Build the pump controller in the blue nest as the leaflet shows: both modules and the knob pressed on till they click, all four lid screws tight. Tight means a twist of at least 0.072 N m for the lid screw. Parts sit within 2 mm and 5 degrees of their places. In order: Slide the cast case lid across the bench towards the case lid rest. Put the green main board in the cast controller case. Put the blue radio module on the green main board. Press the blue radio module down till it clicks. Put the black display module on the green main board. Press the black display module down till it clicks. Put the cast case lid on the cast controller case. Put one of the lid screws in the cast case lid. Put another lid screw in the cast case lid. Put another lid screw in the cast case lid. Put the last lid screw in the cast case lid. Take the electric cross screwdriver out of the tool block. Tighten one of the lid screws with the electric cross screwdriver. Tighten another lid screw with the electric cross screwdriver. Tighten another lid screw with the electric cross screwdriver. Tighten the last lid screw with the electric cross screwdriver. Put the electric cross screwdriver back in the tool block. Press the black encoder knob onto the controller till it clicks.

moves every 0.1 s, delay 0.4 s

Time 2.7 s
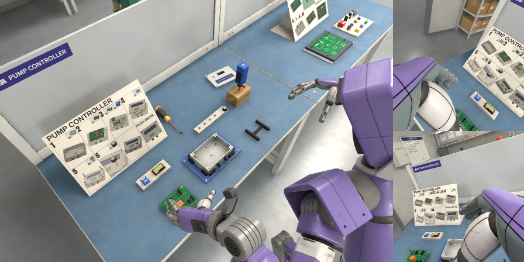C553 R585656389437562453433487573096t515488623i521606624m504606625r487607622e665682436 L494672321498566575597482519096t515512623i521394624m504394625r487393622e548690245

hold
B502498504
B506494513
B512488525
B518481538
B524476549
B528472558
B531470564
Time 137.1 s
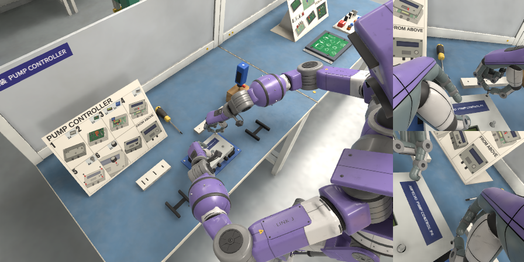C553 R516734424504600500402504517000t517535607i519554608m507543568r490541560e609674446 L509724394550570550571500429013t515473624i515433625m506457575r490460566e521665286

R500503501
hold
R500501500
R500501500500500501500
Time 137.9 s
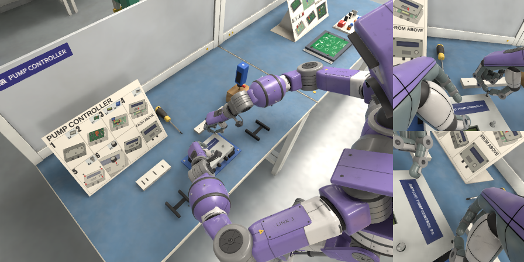C553 R516736424503600499402503517000t517535607i519554608m507543568r490541560e609675446 L509724394550570550571500429013t515473624i515433625m506457575r490460566e521665286

R500502500
R500502500
R500502500
R500502500
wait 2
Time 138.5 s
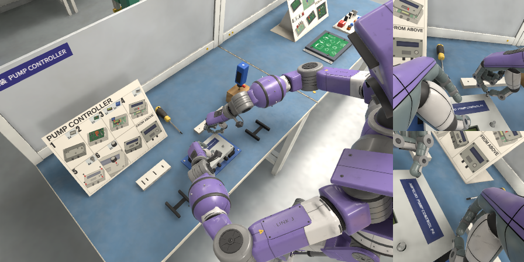C553 R516736424503600499401503517000t517535607i519554608m507543568r490541560e609676446 L509724394550570550571500429013t515473624i515433625m506457575r490460566e521665286

hold
R501501500
R501502500t501502499e499497502
R500502500t500501500i500499500e499497501
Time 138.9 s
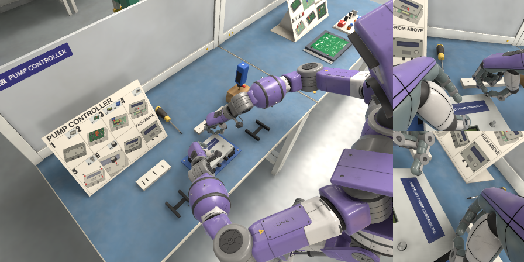C553 R516737424503600500401503517000t517535607i519554608m507543568r490541560e609676446 L509724394550570550571500429013t515473624i515433625m506457575r490460566e521665286

Rt500499500i500501500
Rt500499500i500502500
Rt500498500i500503500
Rt500497500i500503500
Rt500494501i499508500m500500502r500499502
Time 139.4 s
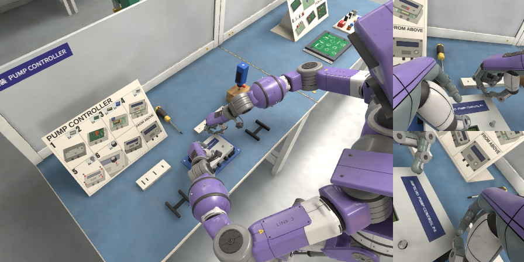C553 R517738424503600500401503517000t517535607i519554608m507543568r490541560e609675446 L509724394550570550571500429013t515473624i515433625m506457575r490460566e521665286

Rt500496500m500500504r500499504
Rt500499500m500500505r500499505
hold
Rm499500502r500500502
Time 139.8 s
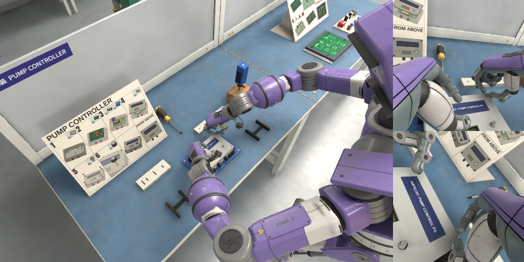C553 R517738424503600500401503517005t517531607i519559608m507543568r490541560e609675446 L509724394550570550571500429013t515473624i515433625m506457575r490460566e521665286

hold
R500499500m500500501
R500494500r500500501
R500489502
R500486506
